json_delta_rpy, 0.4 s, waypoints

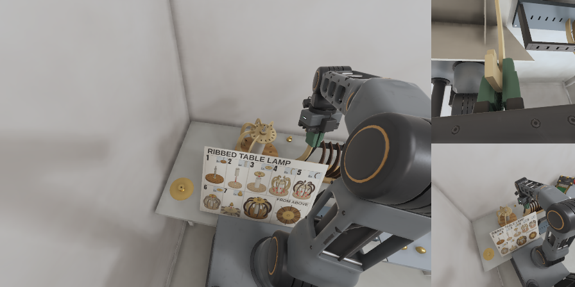R 399 -77 320, -33 -11 -94, 30 -95 1, 4. Base. Camera 14 179 737, 61 10 -79, 17 -99 0

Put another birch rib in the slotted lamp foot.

{"arm": {"position": {"x": 27.6, "y": 90.5, "z": -59.9}, "rotation": {"roll": 0.6, "pitch": 0.3, "yaw": -3.6}, "grip": 0.01}, "base": {"forward": -0.9, "left": 0.0, "turn_left": 0.0}}
